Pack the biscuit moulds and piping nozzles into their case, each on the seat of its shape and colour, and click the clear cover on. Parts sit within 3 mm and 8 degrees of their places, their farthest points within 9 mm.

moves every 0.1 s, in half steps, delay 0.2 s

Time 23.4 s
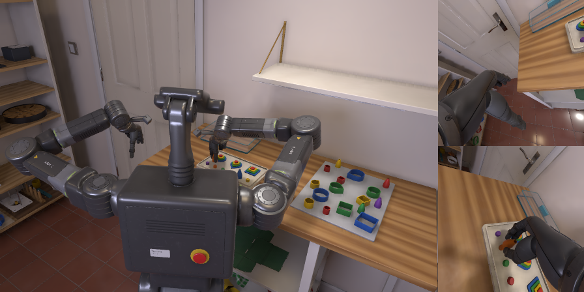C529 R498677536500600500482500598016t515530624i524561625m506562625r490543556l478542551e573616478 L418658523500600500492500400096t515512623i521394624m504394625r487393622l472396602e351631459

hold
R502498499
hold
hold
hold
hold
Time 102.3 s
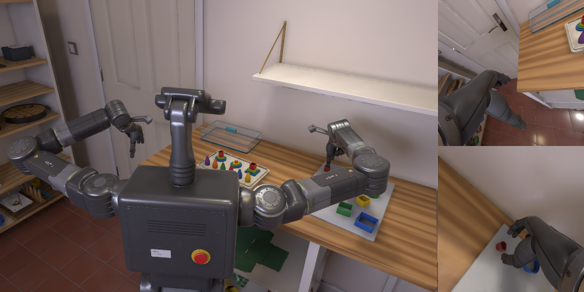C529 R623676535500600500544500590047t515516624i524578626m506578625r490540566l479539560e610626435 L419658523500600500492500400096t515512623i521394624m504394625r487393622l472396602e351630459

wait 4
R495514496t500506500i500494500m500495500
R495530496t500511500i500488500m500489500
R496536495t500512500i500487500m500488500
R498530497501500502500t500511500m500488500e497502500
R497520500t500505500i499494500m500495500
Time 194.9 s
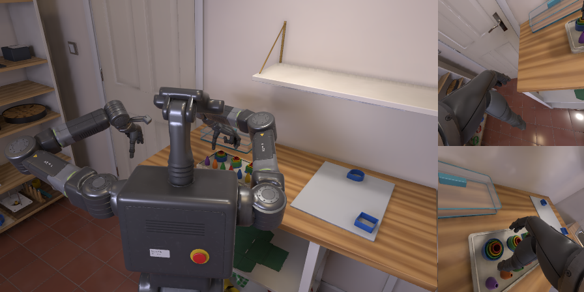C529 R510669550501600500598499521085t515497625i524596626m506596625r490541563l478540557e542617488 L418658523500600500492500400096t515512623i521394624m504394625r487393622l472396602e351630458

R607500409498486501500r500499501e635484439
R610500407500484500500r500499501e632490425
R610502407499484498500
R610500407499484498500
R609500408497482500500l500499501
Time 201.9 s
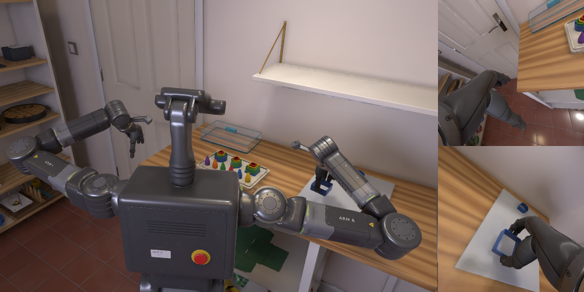C529 R594668482501600500565499576055t515510624i524581625m506581625r489543556l478542551e614644397 L419658523500600500492500400096t515512623i521394624m504394625r487393622l472396602e351630459

R390498593e473412642
R391498592500496500500e457418640
R393498591500496500500
R391498592500494500500
R397496585
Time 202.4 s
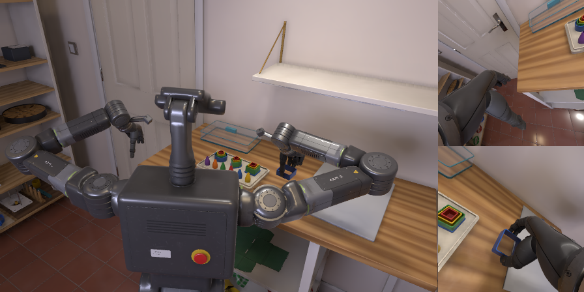C529 R566668506500600500562500578055t515510624i524581625m506581625r489543556l478542551e610620433 L418658523500600500492500400096t515512623i521394624m504394625r487393622l472396602e351630459

R409498575501496502500e425472596
R430506560
R454514538
R476516518
R492508506
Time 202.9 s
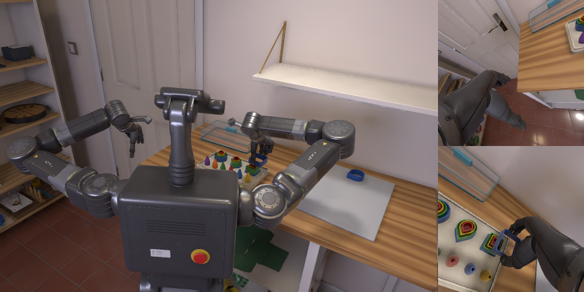C529 R542669527500600499560501580055t515510624i524581625m506581625r489543556l478542551e591611461 L418658523500600500492500400096t515512623i521394624m504394625r487393622l472396602e351630459

hold
hold
hold
hold
hold
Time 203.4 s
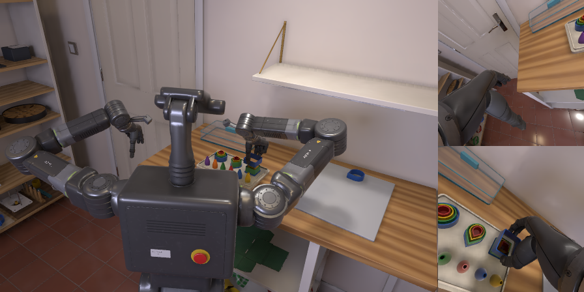C529 R539671529500600500560500580055t515510624i524581625m506581625r489543556l478542551e589612464 L418658523500600500492500400096t515512623i521394624m504394625r487393622l472396602e351630459

R502498496
R504498495
R505496494
R504496495
hold
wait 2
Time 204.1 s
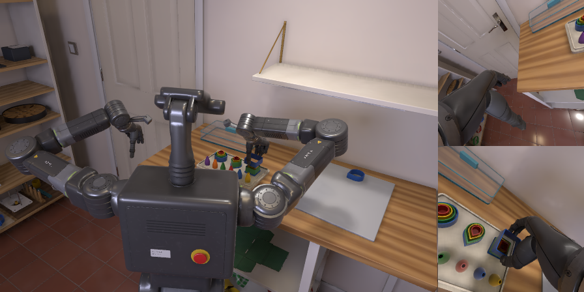C529 R539671529500600500560500580055t515510624i524581625m506581625r489543556l478542551e589612464 L418658523500600500492500400096t515512623i521394624m504394625r487393622l472396602e351630459

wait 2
R502518499502496499500
R502538499
R503550498500496500500
R502544499
R500532497500500500500e498512507
R500522497e496504505
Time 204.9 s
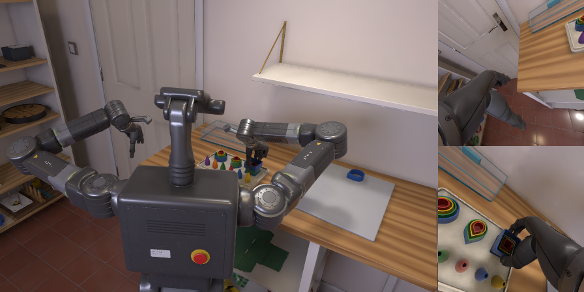C529 R539678529500600500558500582055t515510624i524581625m506581625r489543556l478542551e590615464 L418658523500600500492500400096t515512623i521394624m504394625r487393622l472396602e351630459

R500508497
hold
hold
hold
hold
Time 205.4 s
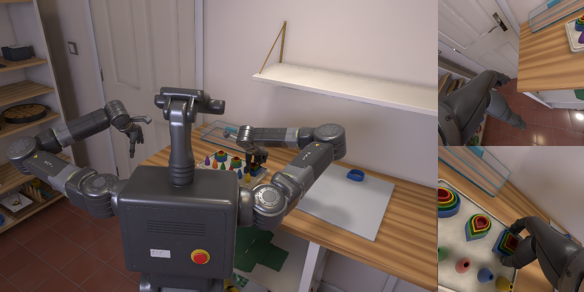C529 R539683529500600500558500582055t515510624i524581625m506581625r489543556l478542551e589617465 L418658523500600500492500400096t515512623i521394624m504394625r487393622l472396602e351630459

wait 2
Rt501507500i500497500m500496500
R502498499t500501500i500499500m500499500
Rt500499500i500501500m500501500
Rt500499500i500502500m500502500
Rt500498500i500503500m500503500
R500496497t500498500i500503500m500503500
R500484497t500493500i500508500m500509500r500498504l500499503
R500470497t500489500i500512500m500513500r500499504
R503452498t500491500r500498507l501498506
R508442497l501499503
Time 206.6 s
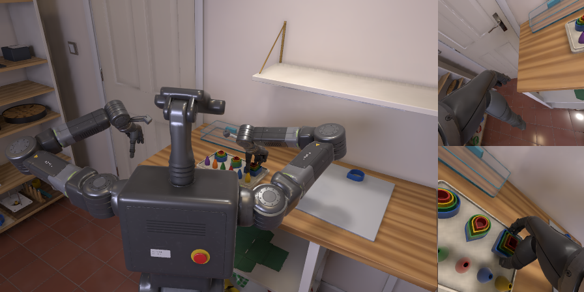C529 R539681529500600500558500582069t515504625i524588625m506588626r490542558l478541552e589617465 L418658523500600500492500400096t515512623i521394624m504394625r487393622l472396602e351630459

R523444497t500499500r500500503l500500503
R540456497r500500502l500500502e523484467
R566476494r500500502
R588490493
R612498491r500500502l501500501
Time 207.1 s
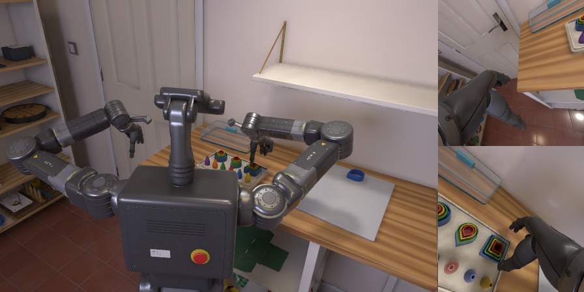C529 R545669529500600500558500582084t515497625i524596625m506597626r490541564l478540558e592612460 L418658523500600500492500400096t515512623i521394624m504394625r487393622l472396602e351630459

R628500492e559528419
R637502490500498500500e550530421
R637500490l500499501e542532424
R634502490e534532430
R632502491e528530435
